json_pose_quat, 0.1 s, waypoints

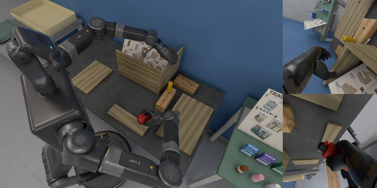R 367 -69 167, -21 97 -15, -39 -22 -89, 3, tips 15 35 121, 20 58 123, 4 47 121, -12 51 120, -27 86 109. L 676 129 286, 47 22 -86, -30 95 8, 56, tips 14 -11 124, 21 -82 126, 4 -82 125, -13 -83 122, -27 -85 109. Base. Camera 122 -471 1050, 28 49 -83, 87 -50 0
{"right": {"position": [0.367, -0.069, 0.167], "rotation": [0.617, -0.753, 0.089, 0.210], "gripper": 0.003, "thumb": [0.015, 0.035, 0.121], "index": [0.020, 0.058, 0.123], "middle": [0.004, 0.047, 0.121], "ring": [-0.012, 0.051, 0.120], "little": [-0.027, 0.086, 0.109]}, "left": {"position": [0.676, 0.129, 0.286], "rotation": [0.255, -0.136, 0.954, 0.080], "gripper": 0.056, "thumb": [0.014, -0.011, 0.124], "index": [0.021, -0.082, 0.126], "middle": [0.004, -0.082, 0.125], "ring": [-0.013, -0.083, 0.122], "little": [-0.027, -0.085, 0.109]}, "base": [0.000, 0.000, 0.000]}

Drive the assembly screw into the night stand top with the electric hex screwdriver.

{"right": {"position": [0.379, -0.035, 0.153], "rotation": [0.617, -0.768, 0.011, 0.169], "gripper": 0.000, "thumb": [0.018, 0.072, 0.102], "index": [0.019, 0.036, 0.114], "middle": [0.005, 0.041, 0.118], "ring": [-0.011, 0.045, 0.117], "little": [-0.027, 0.083, 0.109]}, "left": {"position": [0.680, 0.131, 0.283], "rotation": [0.254, -0.131, 0.955, 0.081], "thumb": [0.015, -0.012, 0.124], "index": [0.021, -0.083, 0.126], "middle": [0.004, -0.083, 0.125]}}
